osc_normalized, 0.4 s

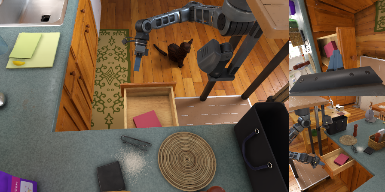R 720 -13 920, 20 72 -66, 3 -68 -73, 0. Camera 745 677 1765, -6 -52 -85, -100 6 3

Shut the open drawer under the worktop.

[0.028, -0.058, -0.461, 0.031, 0.036, -0.035, 1.00]
